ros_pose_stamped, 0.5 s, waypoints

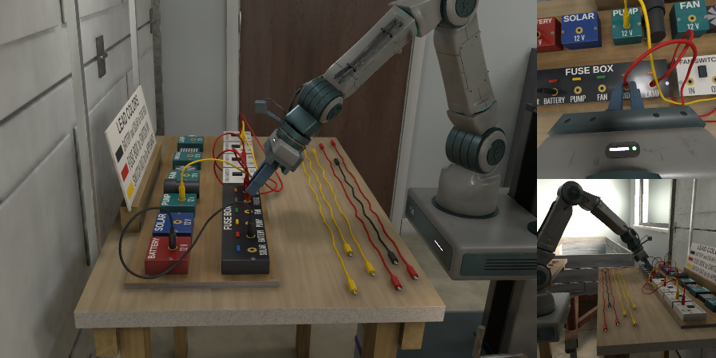R 617 203 851, 58 0 -82, 0 -100 0, 11. Base. Camera 672 1223 1266, -8 -93 -36, -100 7 3
pose: {position: {x: 0.6172, y: 0.2025, z: 0.8508}, orientation: {x: -0.953, y: -0.001, z: -0.303, w: 0.000}}
gripper: {position: 0.0111}
base: {forward: 0.0000, left: 0.0000, turn_left: 0.000}

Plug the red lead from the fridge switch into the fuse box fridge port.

pose: {position: {x: 0.6176, y: 0.2018, z: 0.8336}, orientation: {x: -0.955, y: -0.002, z: -0.298, w: -0.001}}
gripper: {position: 0.0000}
